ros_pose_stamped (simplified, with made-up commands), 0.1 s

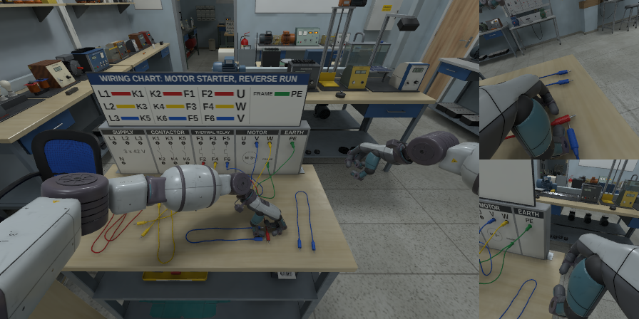R 731 -411 1018, 3 42 -91, 100 -8 0, 12, tips 24 35 133, 26 81 135, 8 54 93. L 603 -111 799, -30 -3 -95, -8 100 0, 12, tips 24 -36 133, 26 -81 136, 9 -55 93. Base. Head 0 38. Camera 161 0 1520, 79 0 -62, 0 -100 0
right_pose: {position: {x: 0.7314, y: -0.4114, z: 1.0177}, orientation: {x: -0.718, y: -0.662, z: -0.158, w: 0.149}}
right_gripper: {position: 0.0122}
right_thumb: {thumb_x: 0.0242, thumb_y: 0.0349, thumb_z: 0.1331}
right_index: {index_x: 0.0258, index_y: 0.0812, index_z: 0.1353}
right_middle: {middle_x: 0.0080, middle_y: 0.0539, middle_z: 0.0929}
left_pose: {position: {x: 0.6034, y: -0.1112, z: 0.7991}, orientation: {x: 0.042, y: -0.987, z: 0.009, w: 0.155}}
left_gripper: {position: 0.0119}
left_thumb: {thumb_x: 0.0240, thumb_y: -0.0356, thumb_z: 0.1331}
left_index: {index_x: 0.0259, index_y: -0.0813, index_z: 0.1355}
left_middle: {middle_x: 0.0086, middle_y: -0.0545, middle_z: 0.0929}
base: {forward: 0.0000, left: 0.0000, turn_left: 0.000}
head: {pan: -0.001, tilt: 0.663}

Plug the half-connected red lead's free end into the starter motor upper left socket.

right_pose: {position: {x: 0.7315, y: -0.4112, z: 1.0177}, orientation: {x: -0.718, y: -0.662, z: -0.158, w: 0.149}}
right_gripper: {position: 0.0127}
right_index: {index_x: 0.0260, index_y: 0.0811, index_z: 0.1355}
right_middle: {middle_x: 0.0080, middle_y: 0.0539, middle_z: 0.0930}
left_pose: {position: {x: 0.6030, y: -0.1112, z: 0.7972}, orientation: {x: 0.041, y: -0.987, z: 0.009, w: 0.155}}
left_gripper: {position: 0.0081}
left_thumb: {thumb_x: 0.0240, thumb_y: -0.0386, thumb_z: 0.1331}
left_index: {index_x: 0.0264, index_y: -0.0768, index_z: 0.1355}
left_middle: {middle_x: 0.0086, middle_y: -0.0544, middle_z: 0.0923}
base: {forward: 0.0001, left: 0.0000, turn_left: 0.000}
